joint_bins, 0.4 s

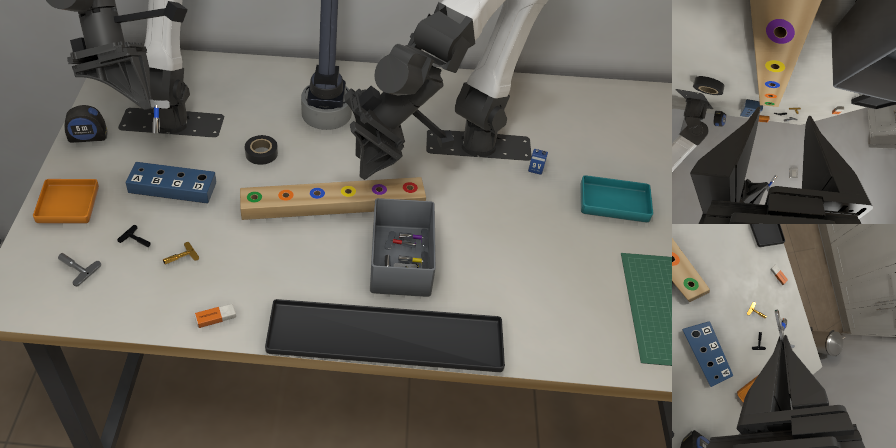R joints -10 -30 109 65 69 91, 318 -239 1084, 60 27 -76, 80 -15 58, 2. L joints 38 -24 133 34 67 -34, 251 91 928, 19 -66 -73, 98 20 7, 53. Camera 1241 132 1855, -67 -6 -74, -10 100 1

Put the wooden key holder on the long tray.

128 128 128 128 128 128 0 119 123 148 130 124 121 231
